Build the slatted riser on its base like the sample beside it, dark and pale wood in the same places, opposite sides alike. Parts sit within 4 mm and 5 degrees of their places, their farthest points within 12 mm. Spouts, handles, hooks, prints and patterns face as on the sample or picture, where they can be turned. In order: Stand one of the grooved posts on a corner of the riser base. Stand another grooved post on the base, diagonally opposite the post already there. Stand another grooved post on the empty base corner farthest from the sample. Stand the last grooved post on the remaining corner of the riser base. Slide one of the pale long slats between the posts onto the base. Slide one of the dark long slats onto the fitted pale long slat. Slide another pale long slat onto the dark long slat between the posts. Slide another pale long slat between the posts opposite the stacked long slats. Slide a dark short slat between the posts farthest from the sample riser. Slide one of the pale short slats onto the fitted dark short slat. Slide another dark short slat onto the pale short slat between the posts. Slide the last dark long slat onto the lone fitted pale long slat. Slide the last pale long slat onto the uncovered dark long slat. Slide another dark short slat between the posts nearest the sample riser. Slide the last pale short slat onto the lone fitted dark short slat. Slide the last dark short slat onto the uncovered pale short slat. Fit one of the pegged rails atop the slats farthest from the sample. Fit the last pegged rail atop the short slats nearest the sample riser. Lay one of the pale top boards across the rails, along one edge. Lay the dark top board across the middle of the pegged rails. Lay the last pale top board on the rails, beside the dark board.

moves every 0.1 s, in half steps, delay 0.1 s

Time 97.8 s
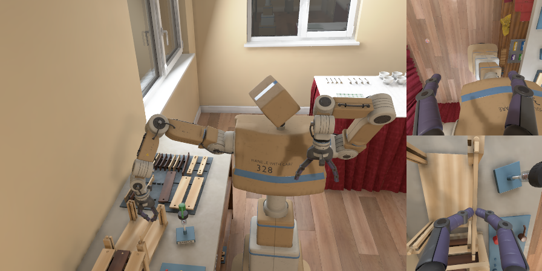C531 R420779539508599507597494475000t500492645i500509645e436677575 L595710514500600500401500515126t500575646i500426647e649645528

hold
hold
hold
R502482502
R502468502
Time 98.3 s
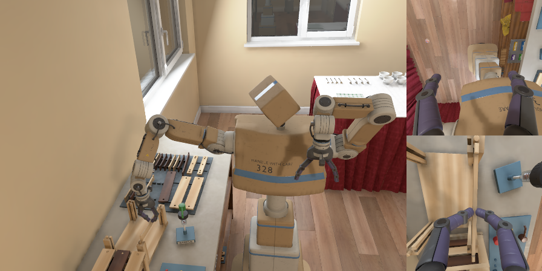C531 R420780539508599507597494475000t500492645i500509645e436677576 L595710514500600500401500515126t500575646i500426647e649645528

R504466503
R504474503
R502484502
R502492502
